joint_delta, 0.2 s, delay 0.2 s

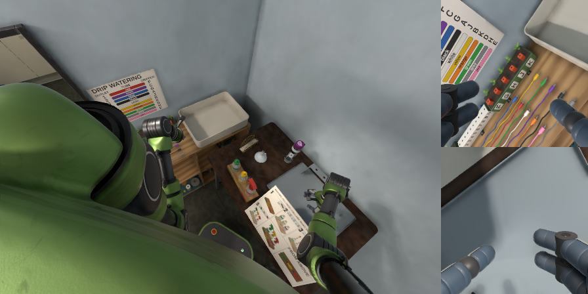R joints 8 16 65 -14 -106 -41, 517 -280 147, 13 19 -97, 85 48 20, 36, tips 0 -27 145, 12 26 146, -12 26 146. L joints 41 -10 138 18 -106 45, 398 483 438, 46 63 -62, 15 -75 -65, 66, tips 0 42 145, 12 -41 147, -12 -41 146. Torso joints 828. Base. Camera 93 34 1069, 45 26 -86, 50 -87 0

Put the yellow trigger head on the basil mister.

R664510441582442774501t500501500i500500500m500499500 L500500500499500500501t500501500i500500500m500500500 B500500500
